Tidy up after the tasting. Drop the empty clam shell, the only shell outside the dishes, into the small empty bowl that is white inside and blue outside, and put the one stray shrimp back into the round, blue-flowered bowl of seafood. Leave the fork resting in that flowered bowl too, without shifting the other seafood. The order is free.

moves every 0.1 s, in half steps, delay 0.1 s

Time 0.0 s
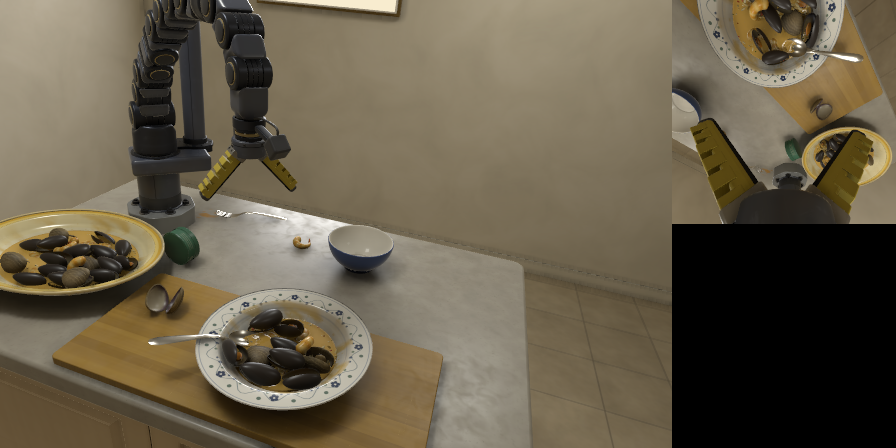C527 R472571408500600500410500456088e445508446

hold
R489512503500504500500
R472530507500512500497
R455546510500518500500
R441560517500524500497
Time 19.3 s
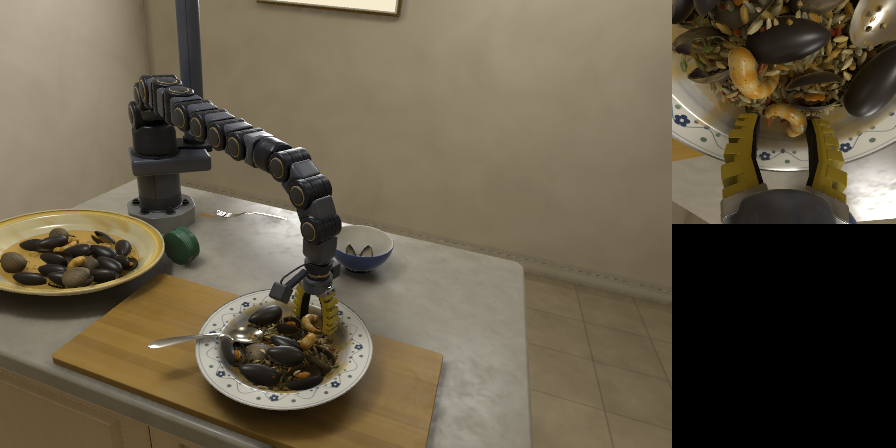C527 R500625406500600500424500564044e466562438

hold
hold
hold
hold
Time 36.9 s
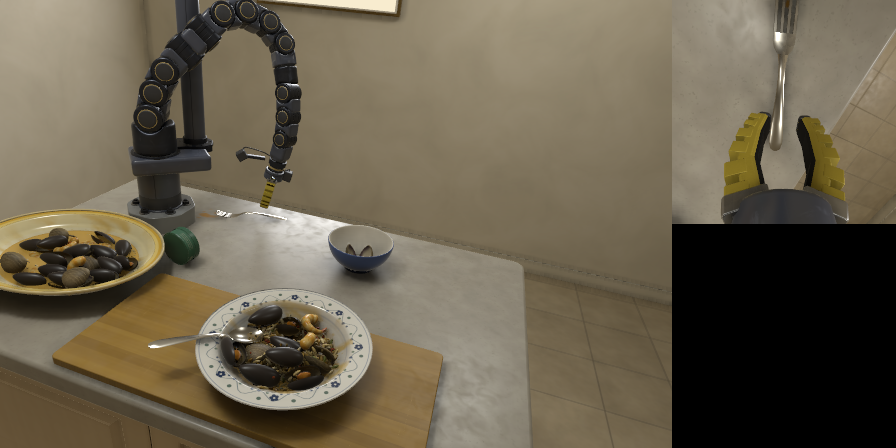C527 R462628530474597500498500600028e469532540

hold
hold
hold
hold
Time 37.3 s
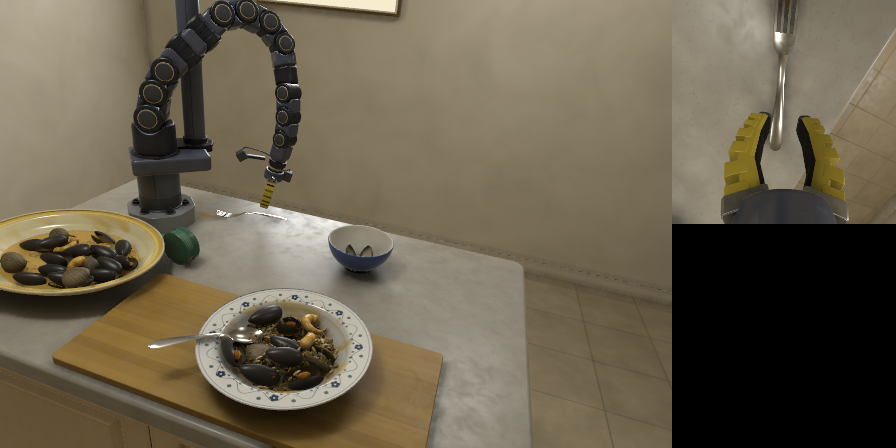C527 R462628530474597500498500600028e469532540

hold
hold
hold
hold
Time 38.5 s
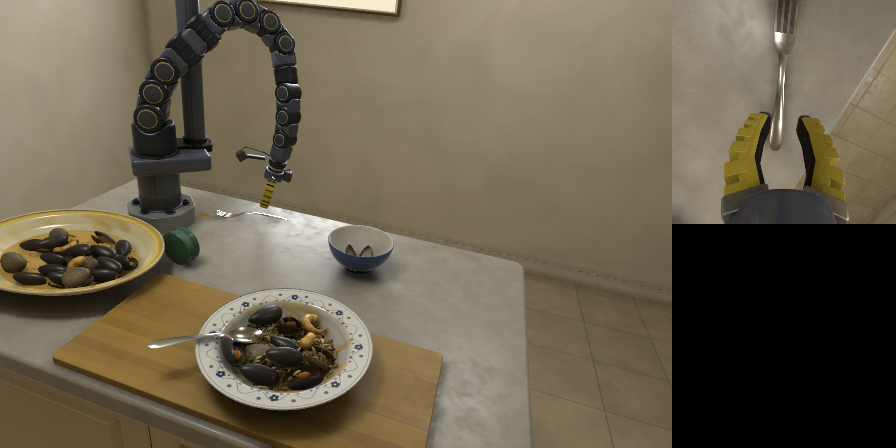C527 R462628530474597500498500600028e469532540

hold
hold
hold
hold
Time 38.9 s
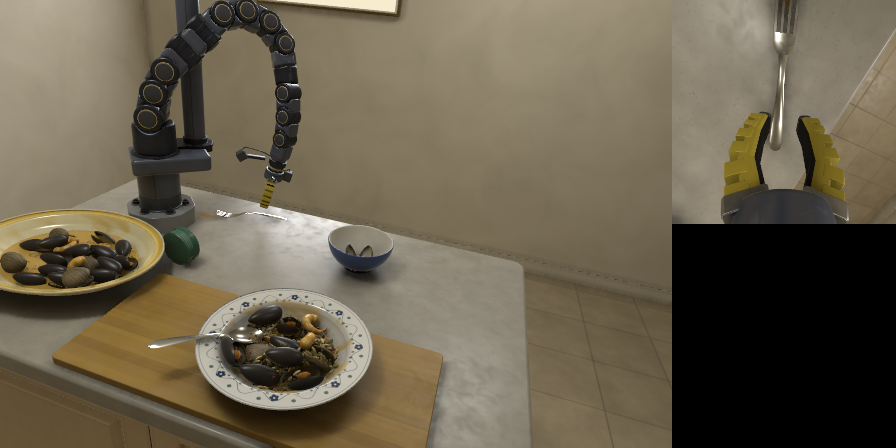C527 R462628530474597500498500600028e469532540

hold
hold
hold
hold
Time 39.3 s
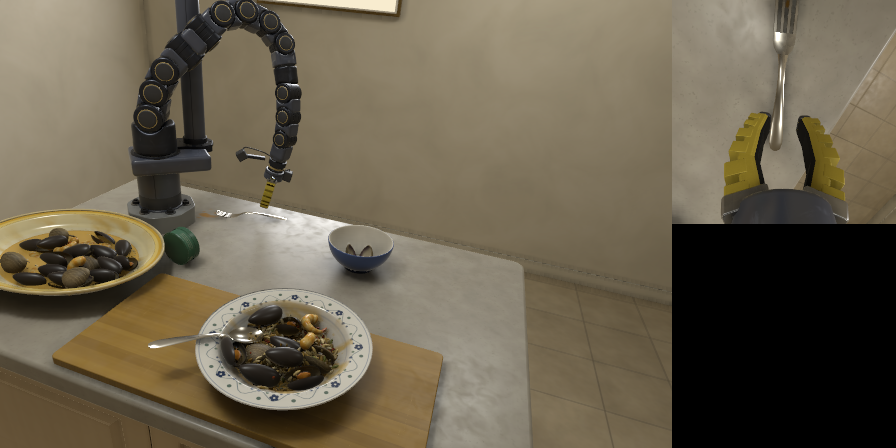C527 R462628530474597500498500600028e469532540

hold
hold
hold
hold
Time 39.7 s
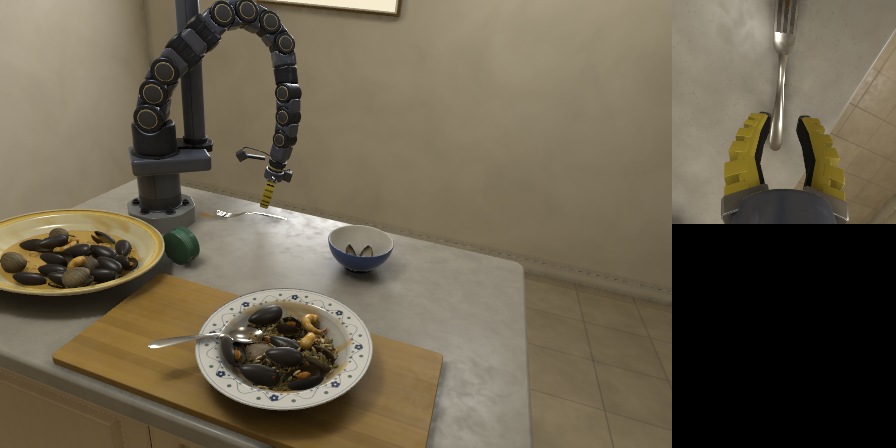C527 R462628530474597500498500600028e469532540

hold
hold
hold
hold
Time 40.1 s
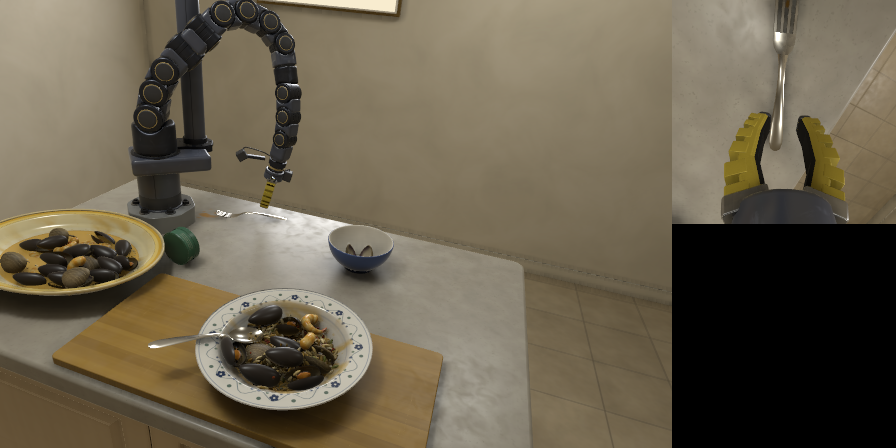C527 R462628530474597500498500600028e469532540

hold
hold
hold
hold
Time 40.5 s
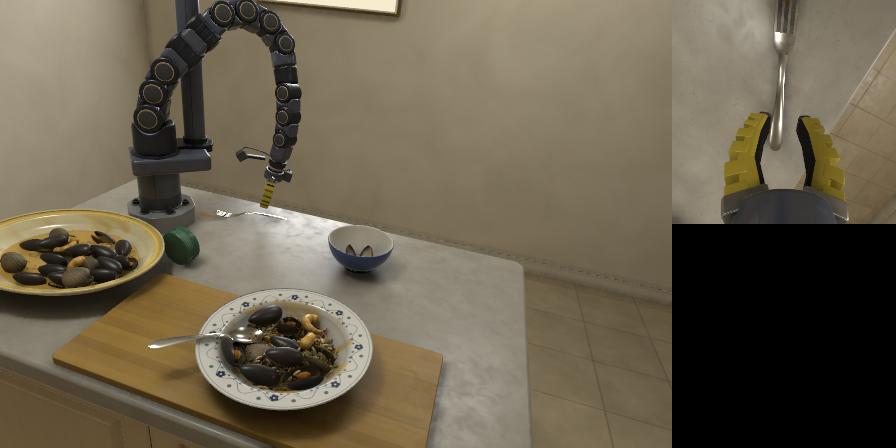C527 R462628530474597500498500600028e469532540

hold
hold
R499504499
R494520495
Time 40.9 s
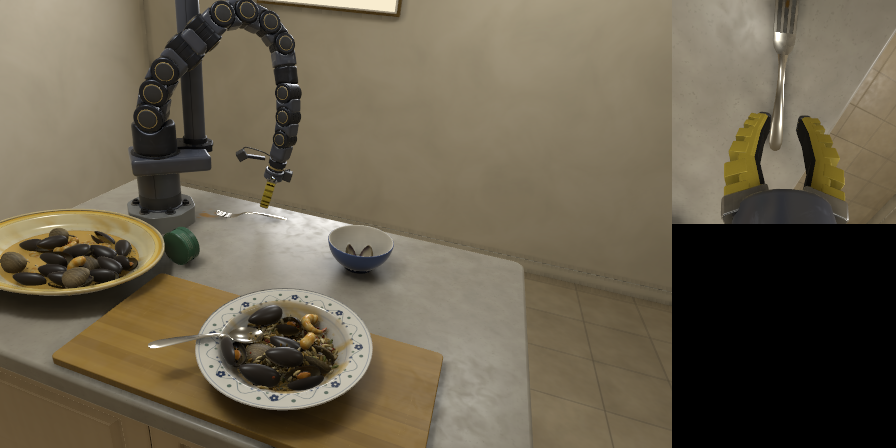C527 R462628530474597500498500600028e469532540

R490536491500498500497
R491538492
R493530496
R496518499
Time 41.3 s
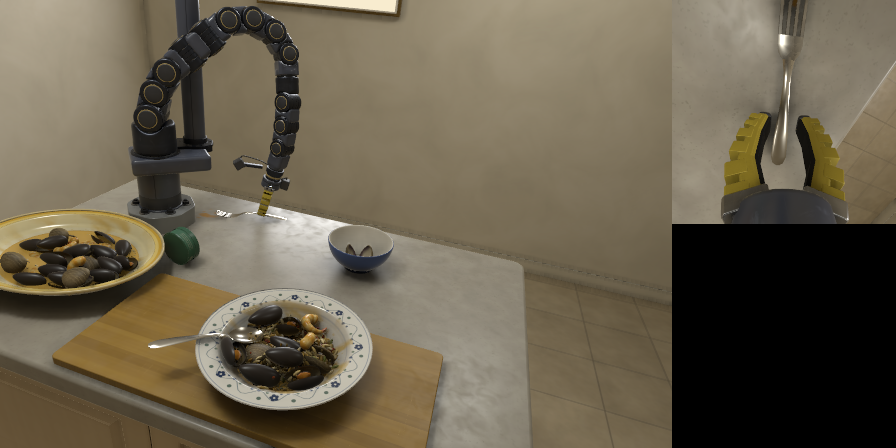C527 R460635529474597499497500600027e473539537

hold
hold
hold
hold
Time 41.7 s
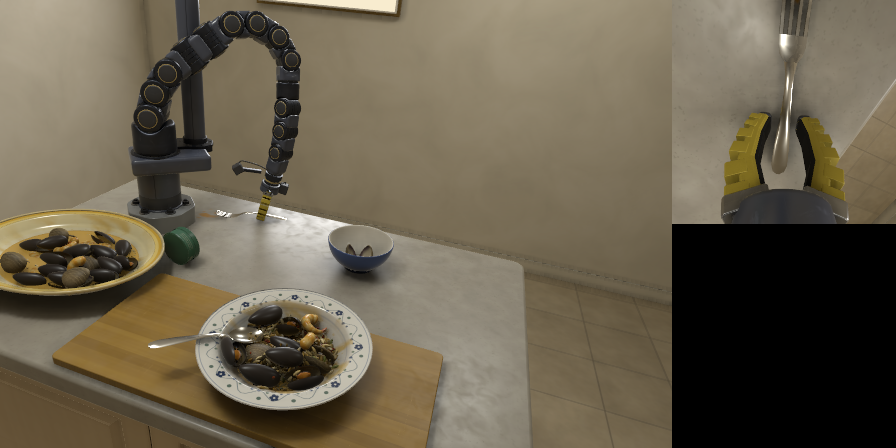C527 R460636529474597499497500600027e473540537

hold
hold
R500502500
R500504500
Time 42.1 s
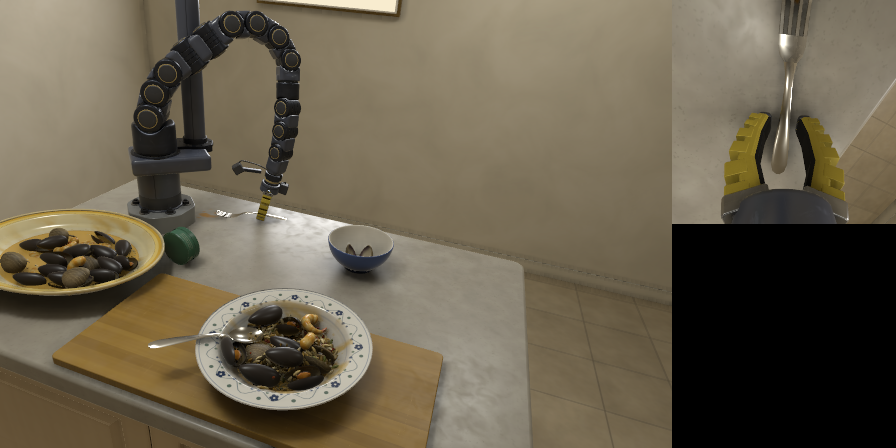C527 R460636529474597499497500600027e473540537

R500506500
hold
R500504500
R500500500
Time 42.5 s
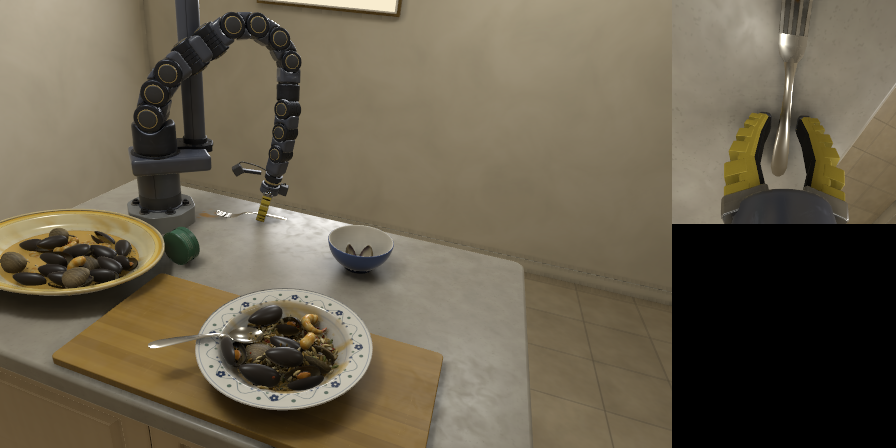C527 R460637529474597499497500600027e474541536

hold
hold
hold
hold
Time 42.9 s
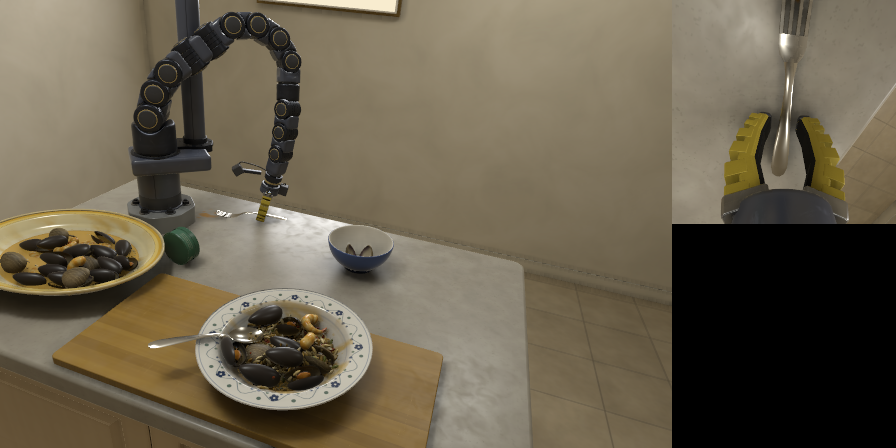C527 R460637529474597499497500600027e474541536

hold
hold
R500498500500500500481
hold
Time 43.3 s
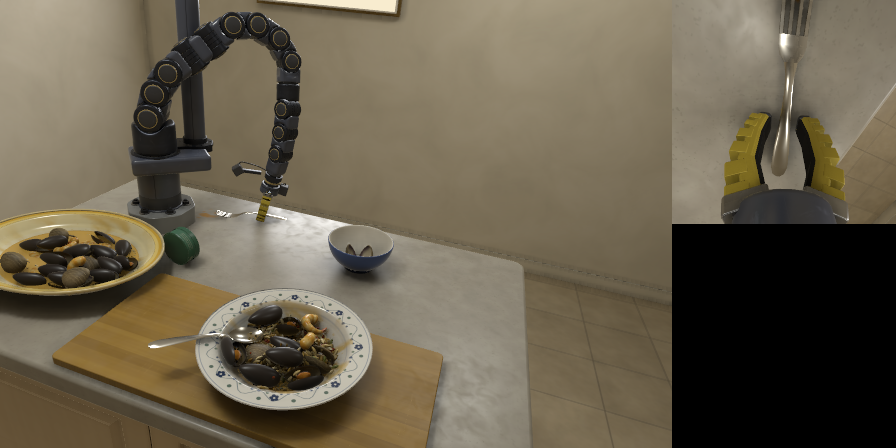C527 R460637529474597499497500600022e473540537

hold
hold
R500500500500500500496
hold
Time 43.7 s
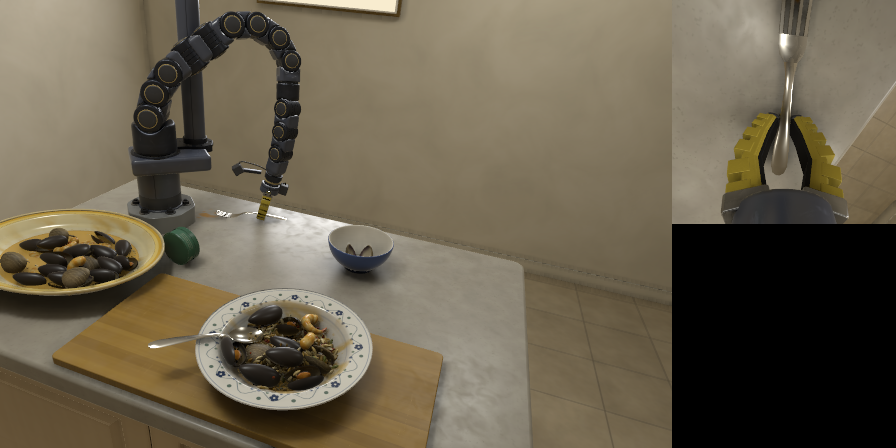C527 R460637529474597499497500600011e473540537

R500502500
hold
hold
hold
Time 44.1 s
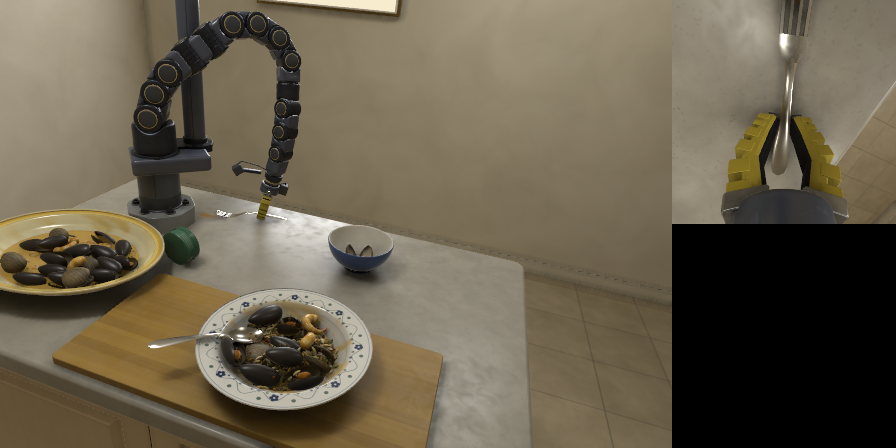C527 R460637529474597499497500600010e473540537

hold
hold
hold
hold
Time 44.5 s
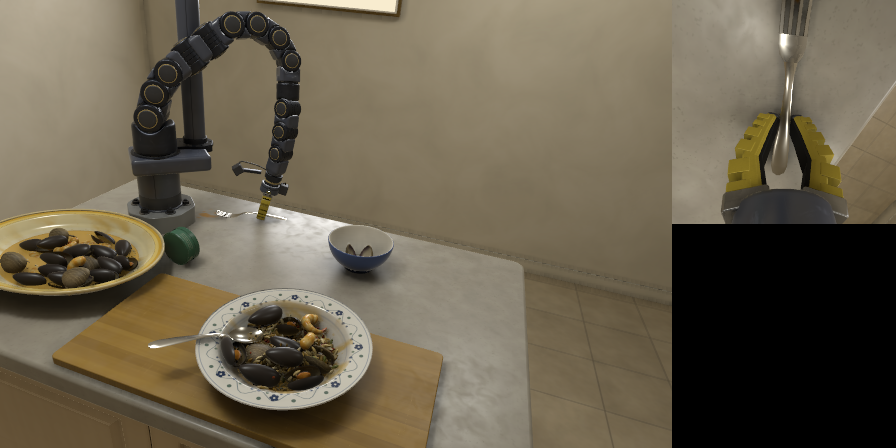C527 R460637529474597499497500600010e473540537

hold
hold
hold
hold
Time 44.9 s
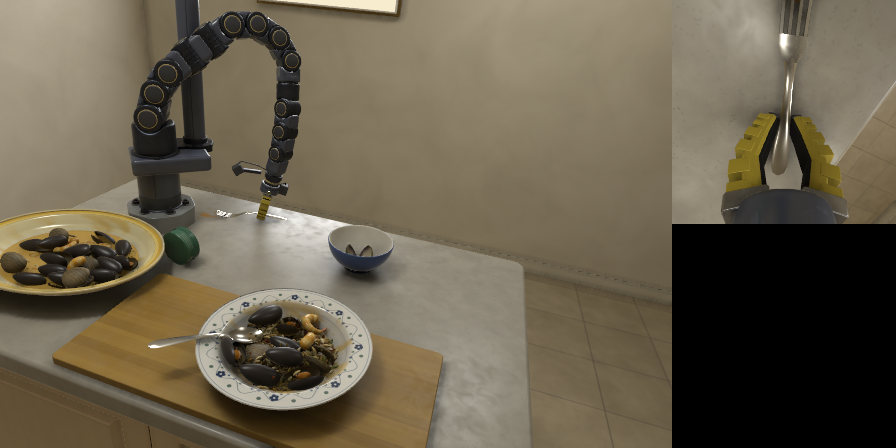C527 R460637529474597499497500600010e473540537

hold
hold
hold
hold
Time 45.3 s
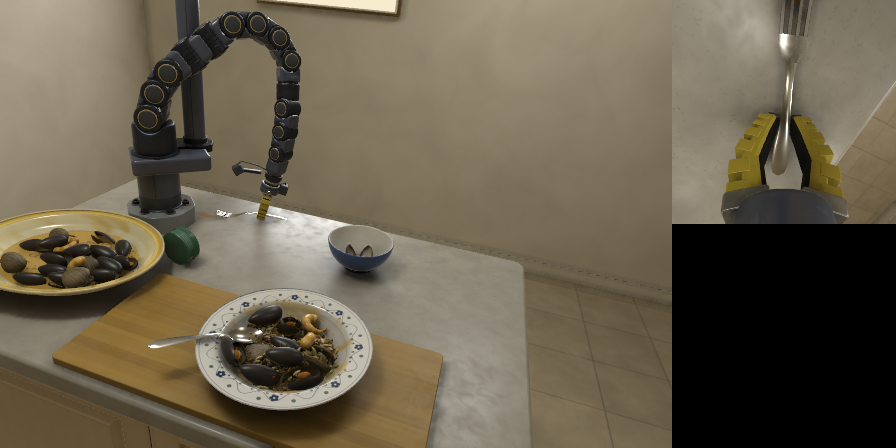C527 R460637529474597499497500600010e473540537

hold
hold
hold
hold
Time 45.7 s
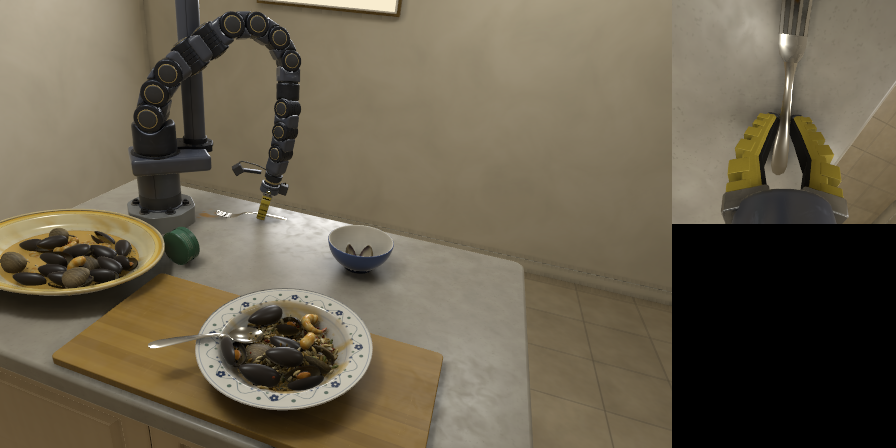C527 R460637529474597499497500600010e473540537

hold
hold
hold
hold
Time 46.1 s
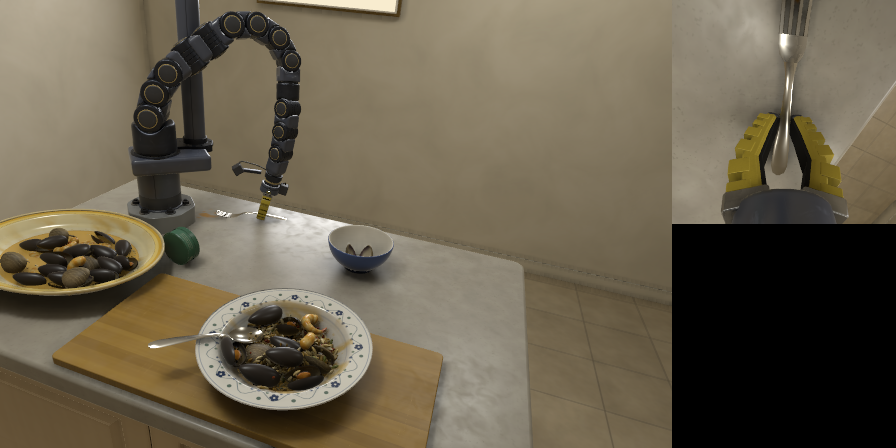C527 R460637529474597499497500600010e473540537

hold
hold
hold
hold
